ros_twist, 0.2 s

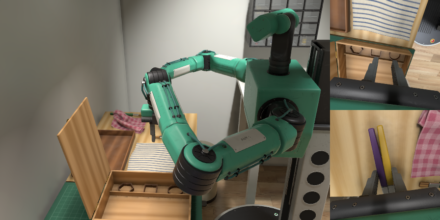R 537 -285 819, 0 0 -100, 98 17 0, 30. L 475 209 981, 0 0 -100, -100 -1 0, 30. Base. Camera 340 1185 1575, 10 -89 -44, -99 -10 -2

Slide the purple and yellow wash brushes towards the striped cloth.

right_twist: {linear: {x: -0.036, y: 0.191, z: 0.113}, angular: {x: 0.01, y: -0.01, z: -0.09}}
right_gripper: {position: 0.024}
left_twist: {linear: {x: 0.000, y: -0.002, z: 0.000}, angular: {x: 0.00, y: 0.00, z: 0.00}}
left_gripper: {position: 0.030}
cmd_vel: {linear: {x: 0.000, y: 0.000}, angular: {z: 0.00}}
